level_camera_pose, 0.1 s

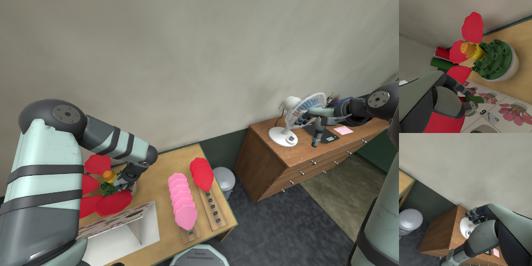R 345 305 307, 0 100 0, 3 0 100, 81, tips 13 -10 103, 18 89 104, 3 90 105, -11 90 102. L -315 589 242, -2 98 -21, 100 0 -8, 4, tips 13 -28 104, 13 -51 105, 6 -38 52, -9 -36 47. Base. Camera 825, 0 71 71, 100 0 0
R586576327500600500503500600081t500500500i500500500m500500500r500500500 L421647310498598479600500492004t500500500i500500500m500500500r500500500 B500500500

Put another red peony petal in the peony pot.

L409650310504597478598501522000t501487495i503515494m500501500
